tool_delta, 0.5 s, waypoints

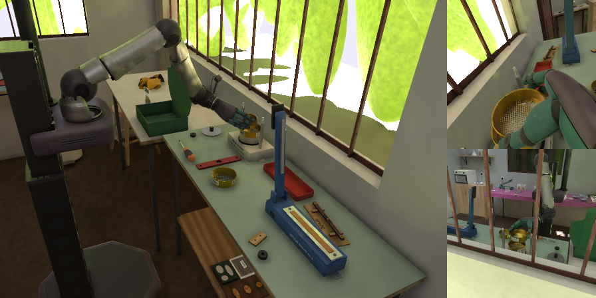R 118 640 1395, 79 56 25, 38 -14 -91, 96, tips 19 -8 124, 22 108 123, 4 101 124, -13 98 122, -29 111 97. Base. Camera 803, 2 50 87, 100 -3 0

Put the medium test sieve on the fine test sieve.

R503497534501500500486t499510502m500495500r501494501l500500500 B499500500
